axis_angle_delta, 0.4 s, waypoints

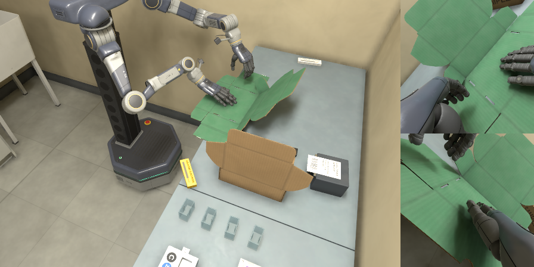R 536 -28 850, 18 0 -98, 98 1 18, 31, tips 55 104 75, 27 145 96, 4 155 100, -18 145 98, -39 121 88. L 600 121 947, -3 1 -100, -92 40 3, 69, tips 15 -5 124, 21 -89 125, 4 -89 125, -12 -90 122, -27 -90 109. Base. Camera 880 -1022 1783, -26 61 -74, 92 40 0

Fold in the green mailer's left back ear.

right position: -0.1 0.0 -0.4; rotation: 0.02 1.00 0.06 1.2; gripper: 1.6; index: 0.0 -0.1 0.1; middle: 0.1 -0.8 0.9; ring: 0.0 0.1 -0.1; little: -0.1 0.2 -0.4
left position: -0.2 6.1 -2.5; rotation: 0.00 0.05 1.00 9.6; gripper: 9.6; thumb: 0.0 1.7 -0.1; index: 0.0 -1.6 0.0; middle: 0.0 -1.7 0.0; ring: 0.0 -1.6 0.0; little: -0.1 -1.3 -0.5
